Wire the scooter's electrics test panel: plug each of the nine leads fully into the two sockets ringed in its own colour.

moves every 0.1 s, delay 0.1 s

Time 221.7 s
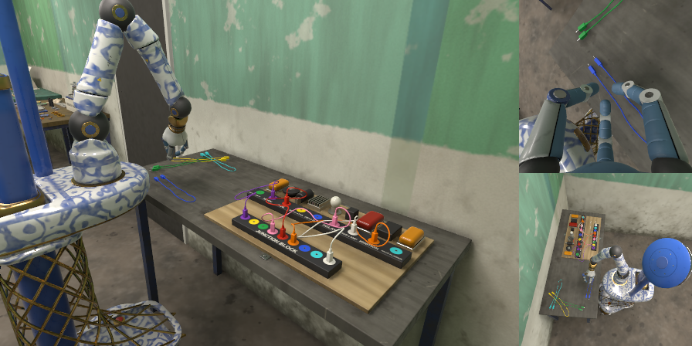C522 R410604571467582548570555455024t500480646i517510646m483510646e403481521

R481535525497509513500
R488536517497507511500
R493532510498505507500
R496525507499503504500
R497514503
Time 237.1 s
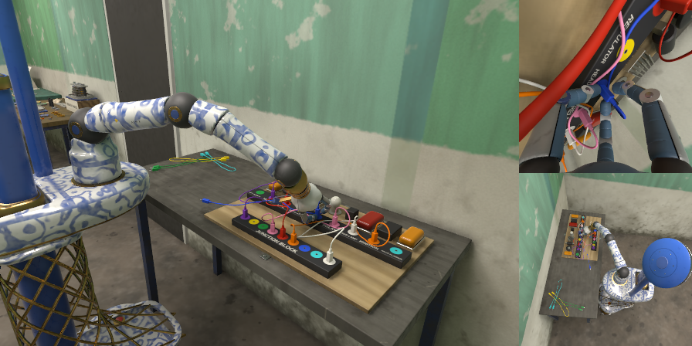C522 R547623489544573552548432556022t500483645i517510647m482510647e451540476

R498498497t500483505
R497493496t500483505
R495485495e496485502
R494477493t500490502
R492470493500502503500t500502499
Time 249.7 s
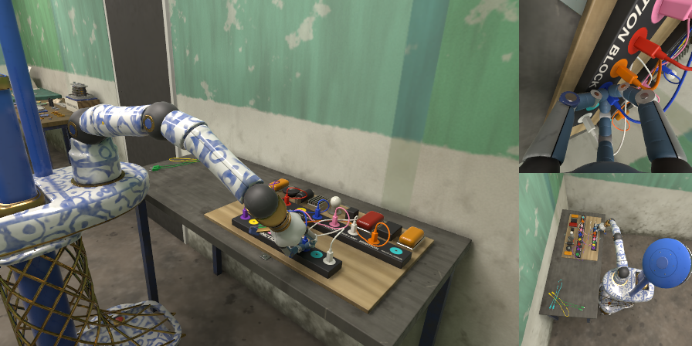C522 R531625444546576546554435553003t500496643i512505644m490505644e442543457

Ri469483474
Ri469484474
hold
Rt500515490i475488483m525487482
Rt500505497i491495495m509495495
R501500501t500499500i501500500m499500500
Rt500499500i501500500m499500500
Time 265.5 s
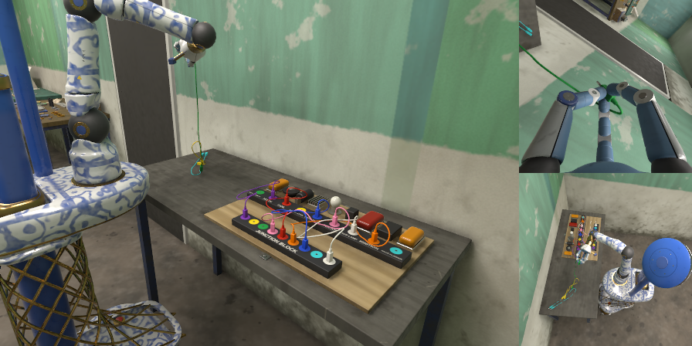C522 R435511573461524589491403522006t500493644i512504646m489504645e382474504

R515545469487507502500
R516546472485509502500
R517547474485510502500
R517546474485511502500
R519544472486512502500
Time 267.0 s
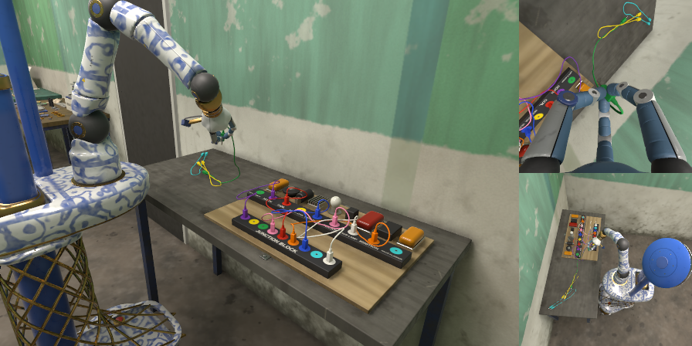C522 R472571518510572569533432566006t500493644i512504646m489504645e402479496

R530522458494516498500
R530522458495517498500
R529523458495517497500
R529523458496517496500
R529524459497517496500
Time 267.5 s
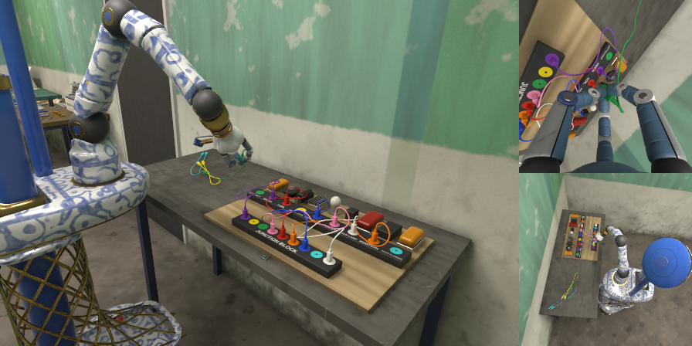C522 R488584495530577556549437560006t500493644i512504646m489504645e412484490

R529527461497517495500
R527531464498517495500
R522536470499516494500
R516539477500515494500
R510537487500510496500
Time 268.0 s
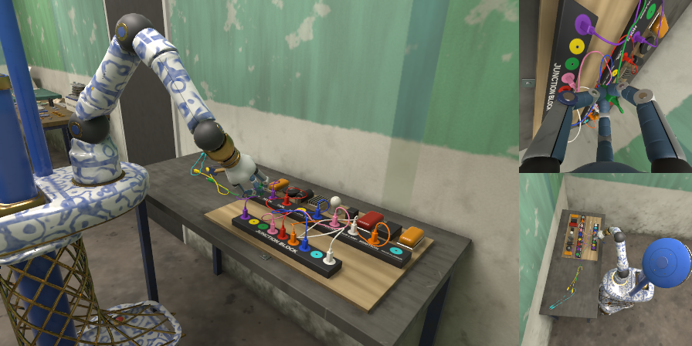C522 R502601476550576542560435546006t500493644i512504646m489504645e423493482

R505533495
R502526499499502499500
R501519500
R500510501
hold
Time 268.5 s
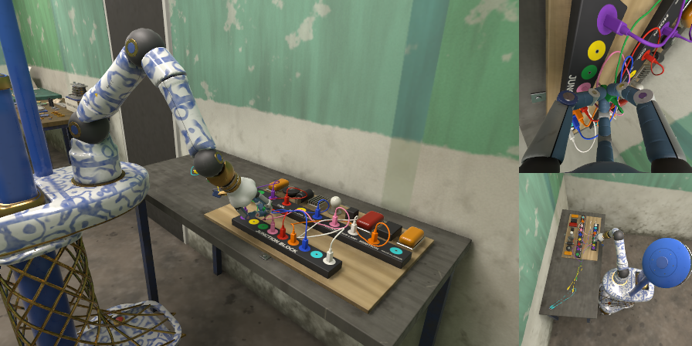C522 R504616474555575538561433543006t500493644i512504646m489504645e430502475

hold
R500499500
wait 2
R499504499503500499500
R499508498505500498500
R500509499
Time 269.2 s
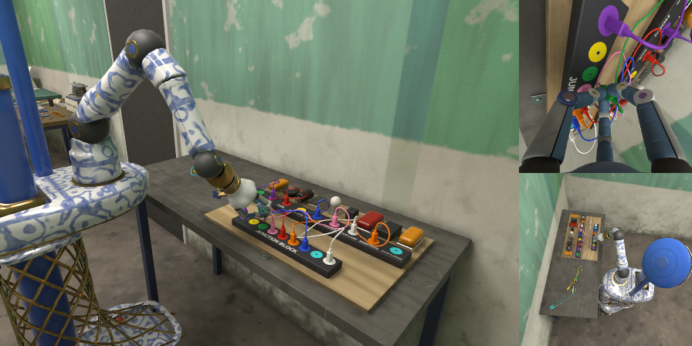C522 R503617473556573539561432541006t500493644i512504646m489504645e431504473

R500508500501500499500i484494492
R500506501t500506497m514494492
R499504500
R495503499
R490501499t500506497
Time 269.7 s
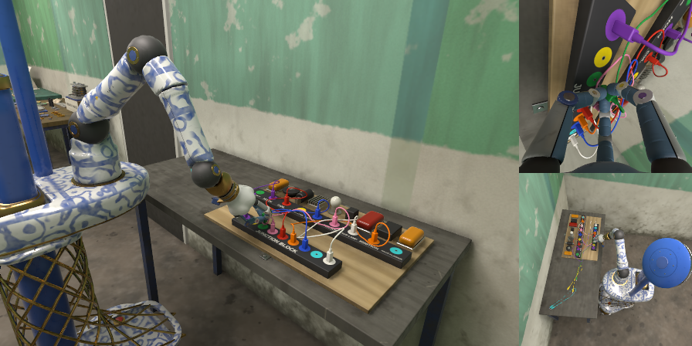C522 R503619473557571541560430539005t500493644i512504646m489505645e432506472

R486501499
R486500498m515493492
R486500498
R488499498
R496497500
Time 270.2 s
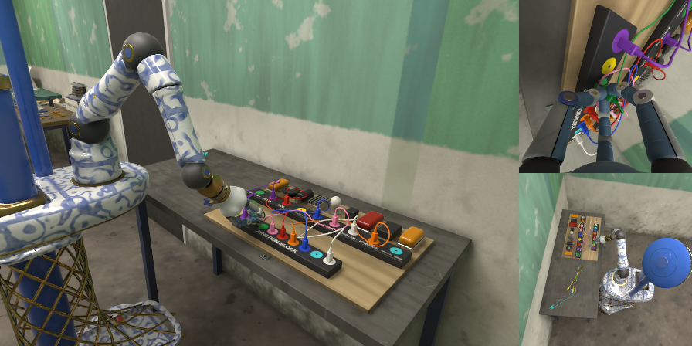C522 R497620472557571541560430539005t500494644i512504646m489504646e429504470

R505495501
R511496502
R513499502
R512500502
R511500501
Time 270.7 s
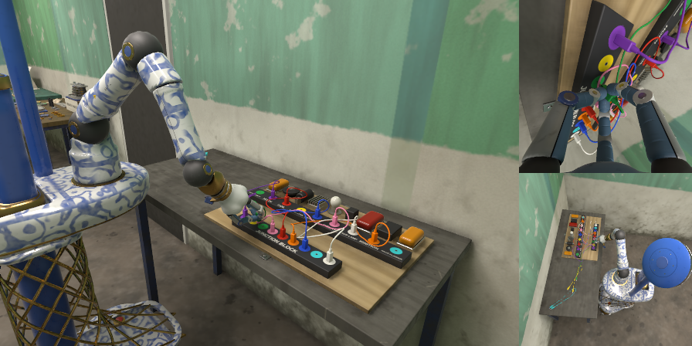C522 R500619473556572541560430539005t500493644i512504646m489504646e430504471

R507500501
hold
hold
hold
R500502500
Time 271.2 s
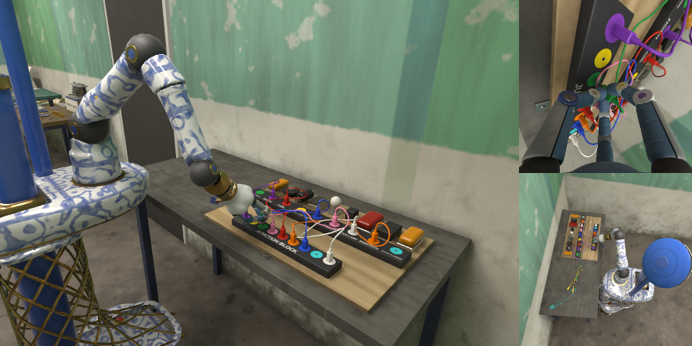C522 R502619473557572541560430539005t500493644i512504646m489504646e431505472

R500504500501500500500
R496504499
R490502499
R487500499
R487500499
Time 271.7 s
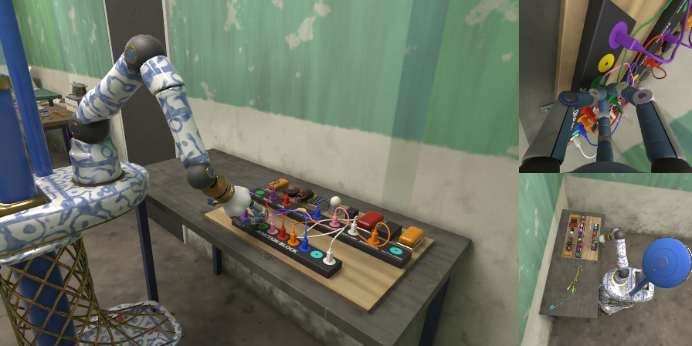C522 R499620473557571542560430539005t500494644i512504646m489504646e430505470

R487500499
R487500499
R487500499
R489500499
R498500500
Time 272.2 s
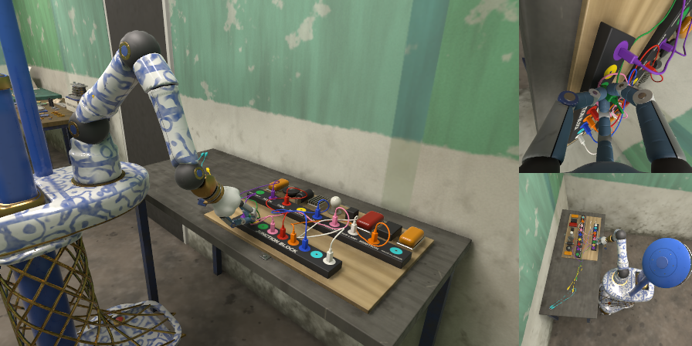C522 R492620472557571541560430539005t500494644i512504646m489504646e428503470

R508500501
R513500501
R514500501
R513500501
R513500501
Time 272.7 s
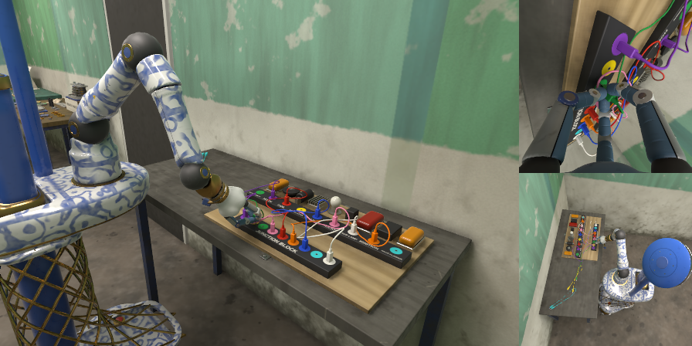C522 R498620473556571542560430539005t500494644i512504646m489504646e430505470

R513500501500500500500
R512500501
R503500501
R493500500
R487499499
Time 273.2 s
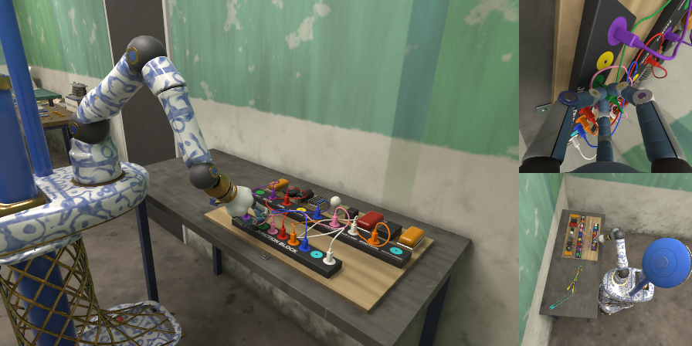C522 R501620473556571542560430539005t500494644i512504646m489504646e431506471

R486500499
R487500499
R487500499
R487500499
R488500500
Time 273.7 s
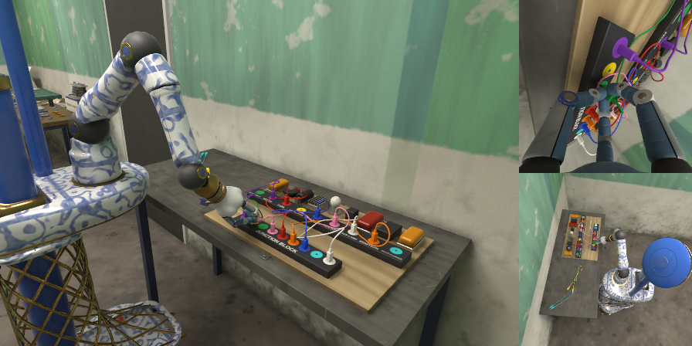C522 R494620473557571542560430539005t500494644i512503646m489504646e429504470

R495498500
R503497500
R507496500
R508497501
R510498501
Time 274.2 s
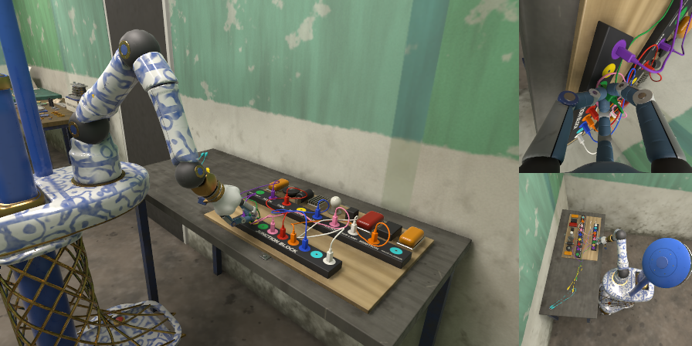C522 R494619473556571542560430539005t500494644i512503646m489504646e428503470

R511499501
R512500501
R512500501
R512500501
R511500500
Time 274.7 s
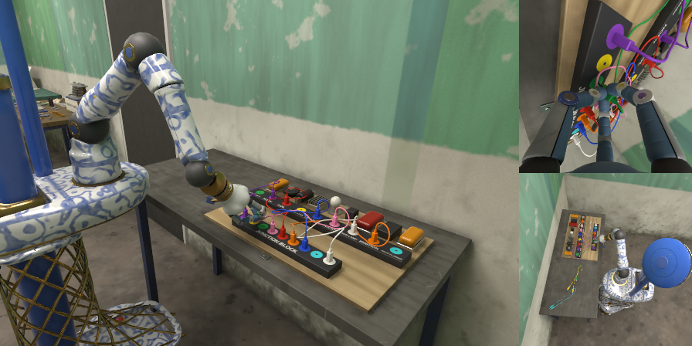C522 R500619473556571542560430539005t500494644i512503646m489504646e430504471

R507500500
hold
hold
hold
R500502500
R500504500499500500500
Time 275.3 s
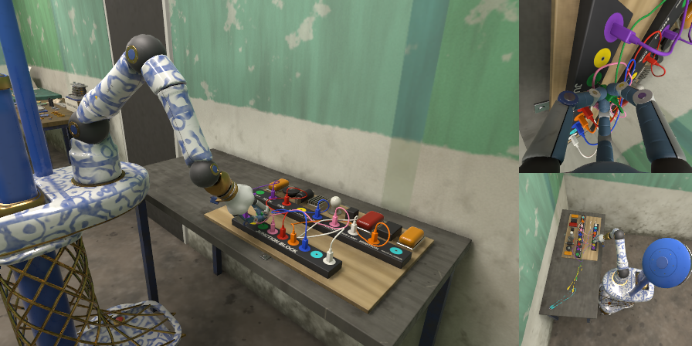C522 R502619473556571542560430539005t500494644i512503646m489504646e431505472

R500504500
R500503500
R500505500
R500507500
hold
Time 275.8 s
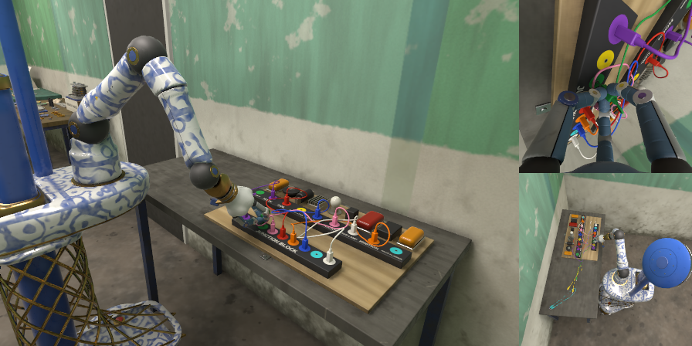C522 R502620473556572541560430539005t500494644i512504646m489504646e432506471

R501503500
hold
hold
R501505500t500511494i478490486m521490486
R501508500t500512493i476489484m523489485
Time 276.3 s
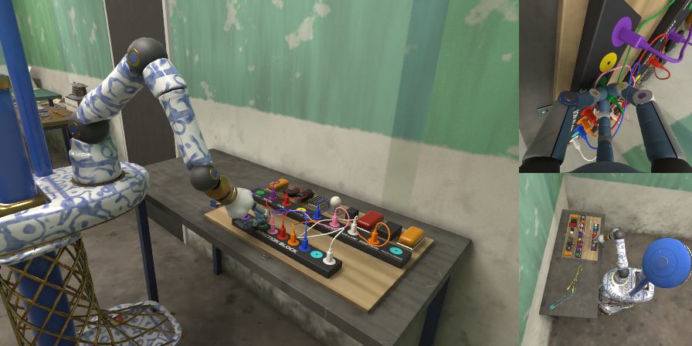C522 R502622473556572541560430539005t500494644i512504646m489504646e432507471

R502509501
R502510501
R502512502
R503512502m522488485
R503511501
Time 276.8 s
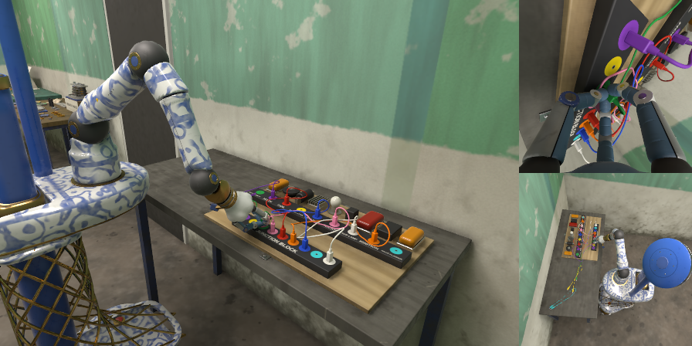C522 R502624473557571541560430539003t500496642i512505646m489506646e433509470

Rm523486484
R503505501t500509494i475486483
R502501501i475485482m524485483
R502501501t500510494
hold
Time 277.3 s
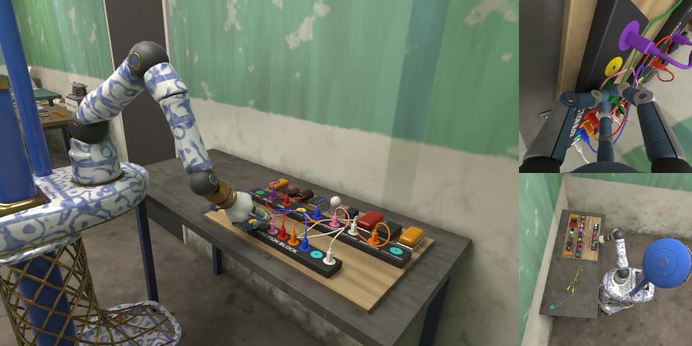C522 R502624473557571541560430539003t500497642i512506646m489506646e433509470

hold
R502501501t500509495i476488485m522488485
Rt500499499i487494492m511494492
Rt500488503i500502499m498502499
R501501500t500484504i505505500m494505501
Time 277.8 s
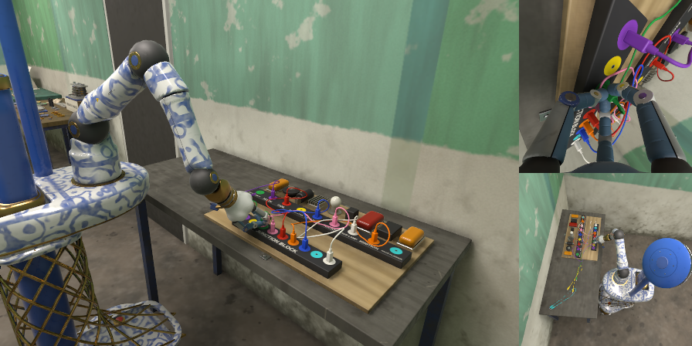C522 R502624473556572541560430539004t500495642i512504646m489505646e433509470

R501500500t500483505i506506501m493506502
Rt500484504i505506501m493507502
R500498500t500484505i502503501m492508503
R499497499t500483505i500501500m492508503
R497492498t500484505i499499500m491509503
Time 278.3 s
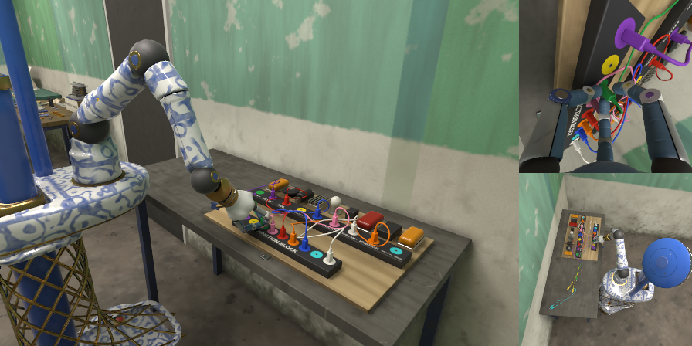C522 R502623473556572541560430539018t500485644i518511647m486506645e433508470

R496486496t500485505
R494478495t500491503i499499499m496505502
R491471495501500501500t500506498i494496497m506498498
R487464498502502505500t500518493i486492492m517490492
R484460505504504510500t500524490i479488487m524485486
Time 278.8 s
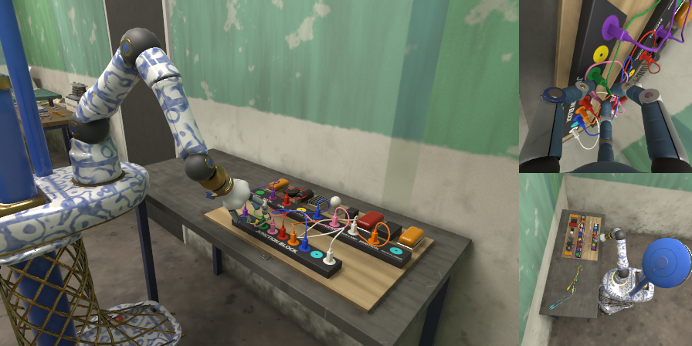C522 R499612471556572541561431538024t500476647i514508645m484510646e428502472

R480461519506506514500t500499501i503502502m498500502
R477467531507507516500t500492504i511507506m489506506
R476476540506508517500
R477485546506508517500
R478492551506508517500
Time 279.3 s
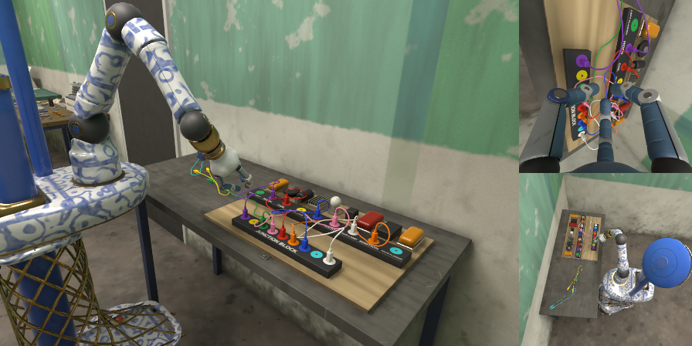C522 R487596485542580542581446523021t500481646i516509646m484509646e415487486

R479497552506508517500
R480500552505508518500
R481501552504509518500
R480502552504509517500
R480501552504509517500
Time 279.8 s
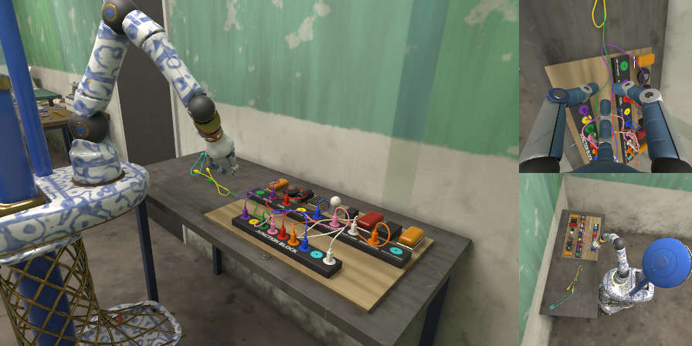C522 R474595515521587544597475503024t500480646i517510646m483510647e407481501

R480502552503509517500
R481502552502509517500
R481502552502509517500
R481502551502510517500
R480502551501510517500
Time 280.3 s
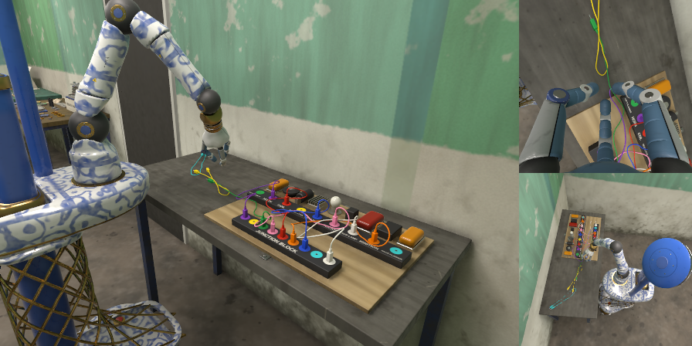C522 R464596540503589545599503488024t500480646i517510646m483510647e407481509

R480502551500509517500
R481502552500509517500
R481503551500510518500
R480505551499510517500
R480508550499509517500
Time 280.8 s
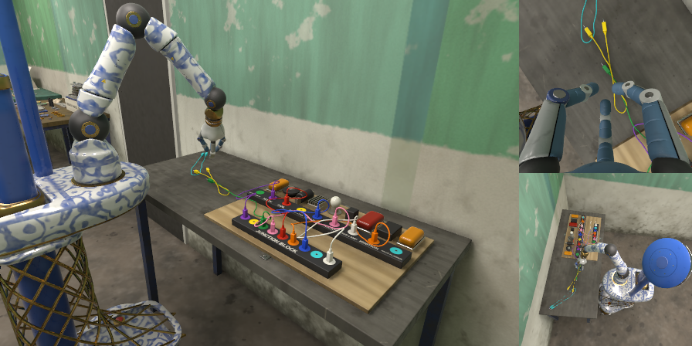C522 R453598567483587545590533470024t500480646i517510646m483510647e409484520

R479513549498509517500
R480518547498509517500
R481524543497509516500
R482530538497509516500
R486535527497508515500
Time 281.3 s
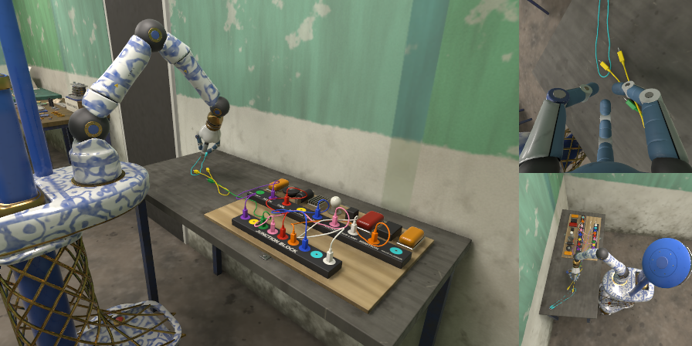C522 R441607591464582545570555454024t500480646i517510646m483510647e417493534

R490536517498507512500
R493532509499505508500
R494525505499503505500
R497514502
hold
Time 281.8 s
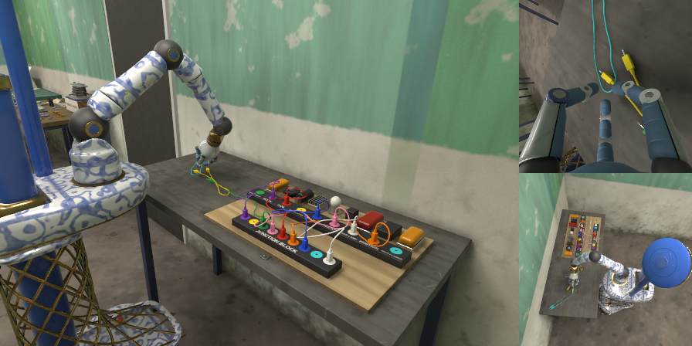C522 R436623599454577545555564446024t500480646i517510646m483510647e426508543

hold
R501499500500500500500
hold
R500500500
R499501500
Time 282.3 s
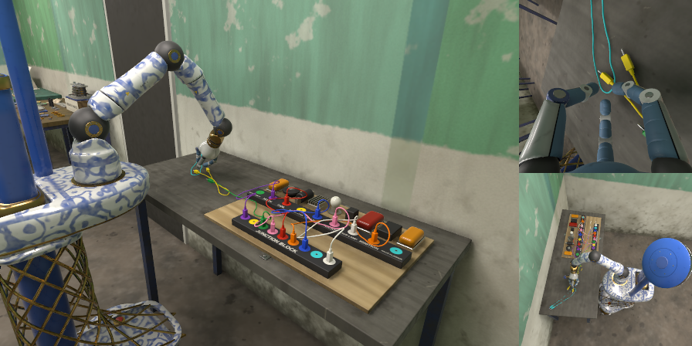C522 R436623599454577545554564446024t500480646i517510646m483510647e427509544

R496504504
R493508508500499500500
R491510510
R490511510500499500500
R490511510
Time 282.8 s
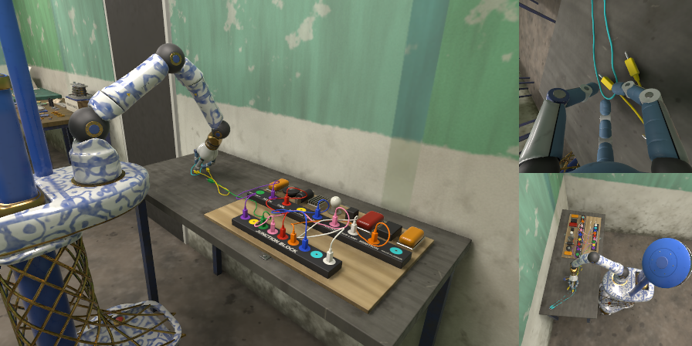C522 R432627602454577544555564447024t500480646i517510646m483510647e427511547

R491510510500499500500
R494509506e498507508
R498508503
R499506501
R499504501
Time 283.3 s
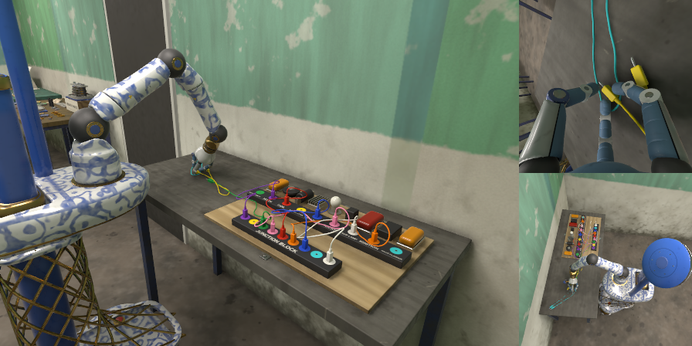C522 R430632605453577544556564447024t500480646i517510646m483510647e427515550

R499502500
hold
R499501500
hold
Rt500502500i499500501m503499500
R499503500t500508500i494497501m505497500
R498505500t500509501i492497501
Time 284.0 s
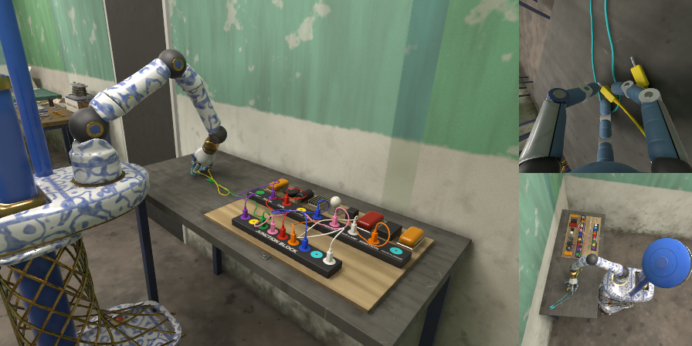C522 R430632605453577544556564447022t500481646i516508646m484509647e427515550

R498505499t500504500i496499500m505498500
R498505500500500500500t500502500i498502500m501501500
R498505500t500504498i492500498m507498498
Rt500509496i487497495m512496495
Rt500513493i482495491m516494491
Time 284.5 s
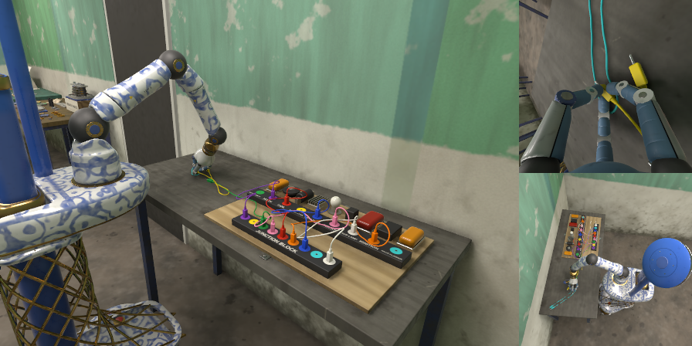C522 R430633605454577544556564447010t500488647i513502646m488504646e427516550

hold
Rt500512494
hold
R499502500
R500493499
R502483497500499499500
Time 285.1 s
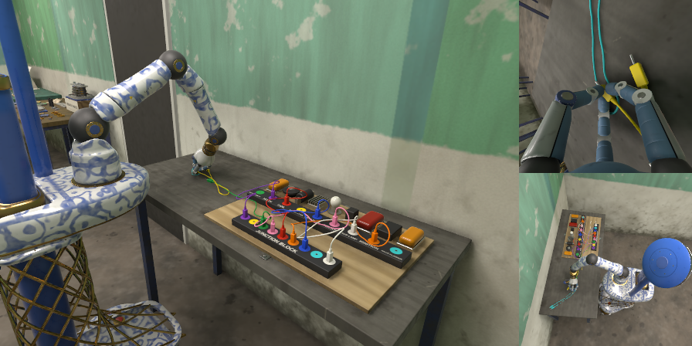C522 R429633605453576545556565448007t500489646i512502646m489503645e428516550

R504473496504494498500m515494492
R504468495508489496500
R503467496511487495500t500507496
R503467497512486494500
R502467497512486494500
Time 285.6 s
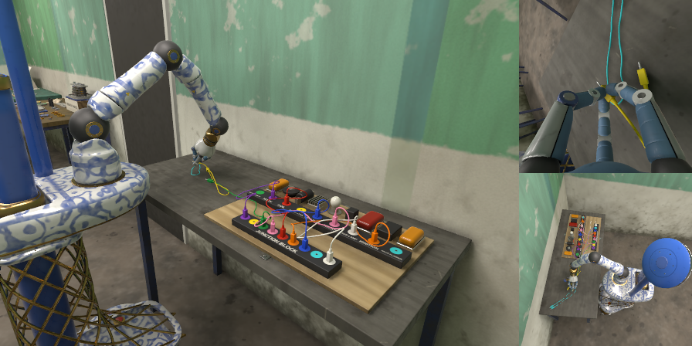C522 R431618603451574547567566465005t500493644i512502646m488504646e425506543

R501467498512486494500
R500467498513486493500
R500467499513486493500
R499467499513487494500m516494491
R500467499513487494500
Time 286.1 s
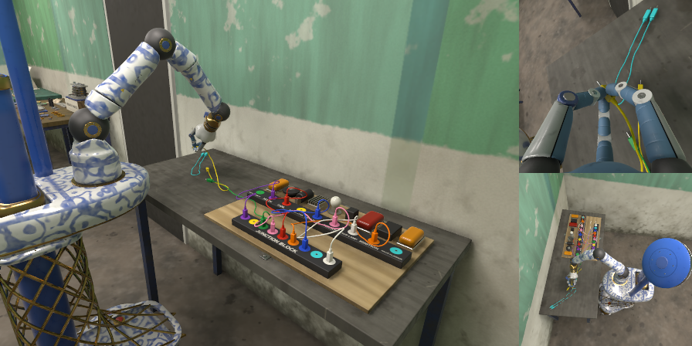C522 R431602603449570550579561496005t500493644i511502646m488504646e422499536

R499467500513487493500
R499467500513487493500
R498467500513487493500
R499467500514488493500
R498468500514488493500
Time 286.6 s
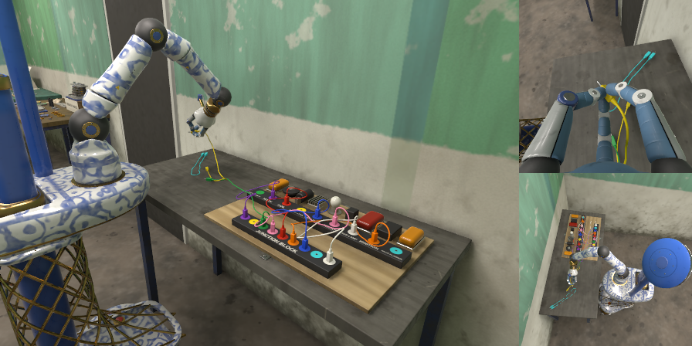C522 R431585603445564553583548528005t500493644i512502646m488504646e418492529

R497468500514488492500
R497467500514488492500
R497467500514489492500
R497467501514489492500
R498467501514489492500t500506497
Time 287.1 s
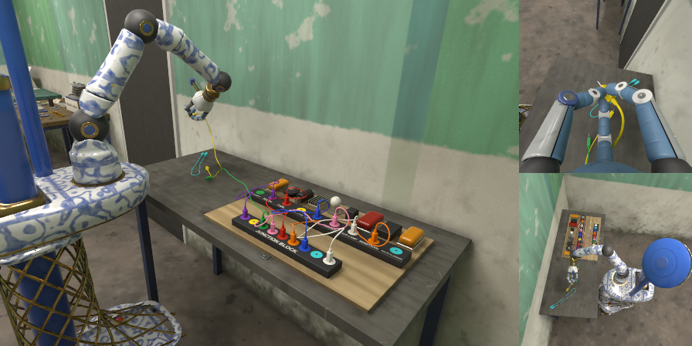C522 R429565603442558558579522558005t500493644i511502646m488504646e412486522

R498468500514489492500
R497468500514490492500
R498467501514490492500
R498467501515490492500
R498467500515490491500t500507496
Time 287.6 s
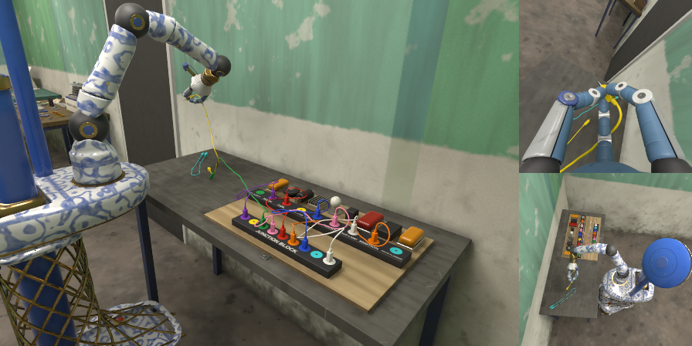C522 R428548603439552560567493574005t500493644i511502646m488504646e408483518

R498467500515490491500
R497467501515491491500
R498468500515491491500
R498467500515491491500
R498467500515491491500
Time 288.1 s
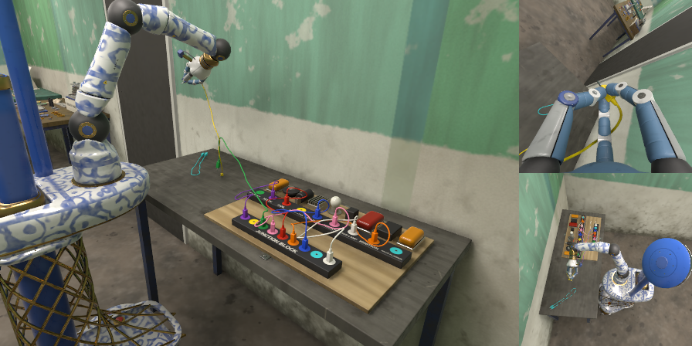C522 R427532603437546563552464578005t500493644i511503646m488504646e405481516

R499468500515492491500
R499468500515492491500
R499467500516492491500
R499467500516493490500
R499467500516493490500
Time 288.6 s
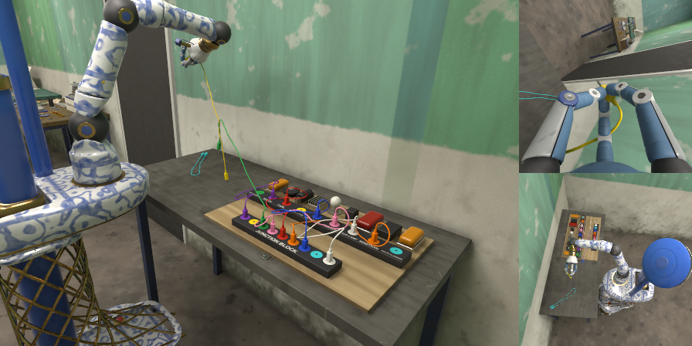C522 R426512604435539565530434569005t500493644i511503646m488504646e402480514

R499468500515493490500
R499468501515493490500
R499468500516493490500
R499467500516494490500
R500467500516494490500
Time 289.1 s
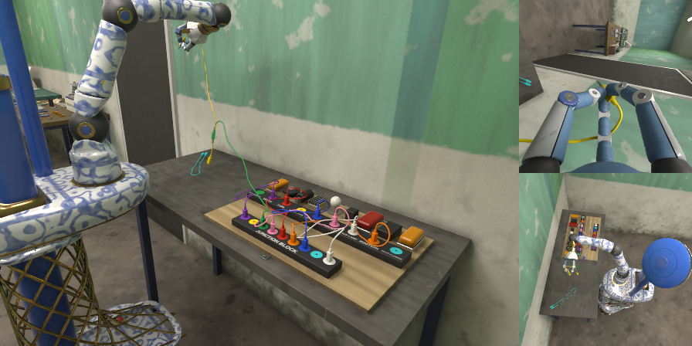C522 R426497604434533567509415551005t500493644i511503646m488504646e402480513

R500468500516494490500
R500468500516495491500
R500469499516495491500
R500472499514496491500
R500483500509498495500
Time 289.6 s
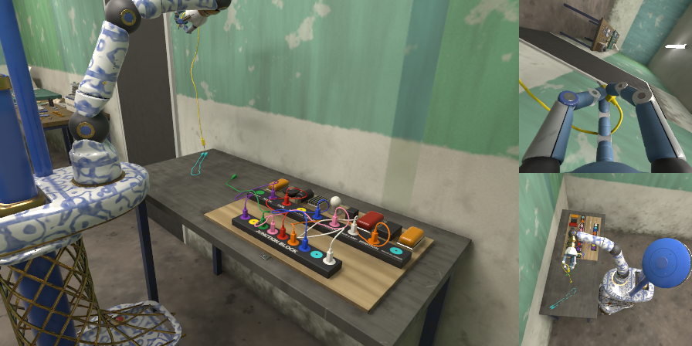C522 R426478604432525569486403522005t500493644i511503646m488504646e405481514

hold
R500499500501500500500
hold
hold
hold
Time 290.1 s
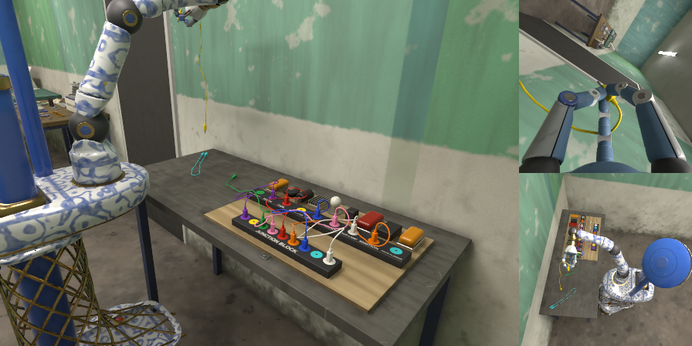C522 R426474604432524569483403517005t500493644i511503646m488504646e405481514

hold
hold
hold
hold
hold
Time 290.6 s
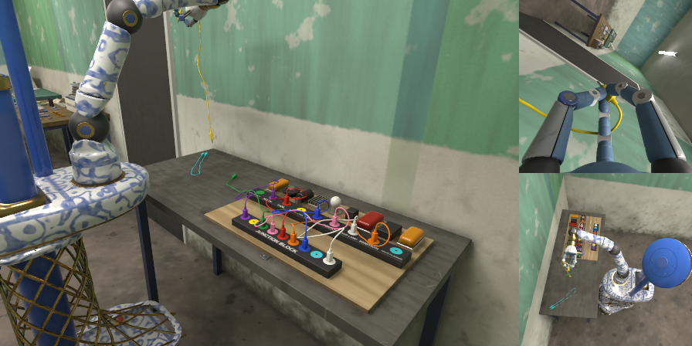C522 R426475604432524569483403517005t500493644i511503646m488504646e405481514

hold
hold
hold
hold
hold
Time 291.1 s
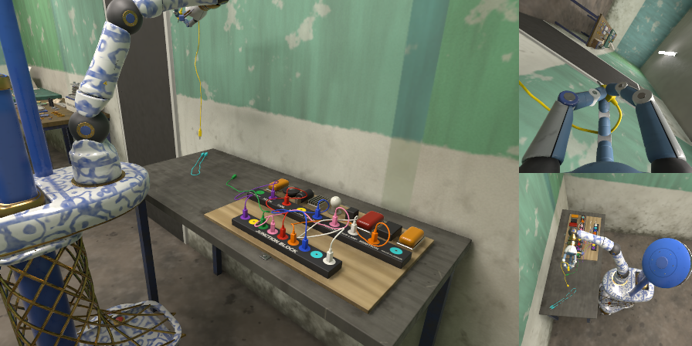C522 R426475604432524569483403517005t500493644i511503646m488504646e405481514

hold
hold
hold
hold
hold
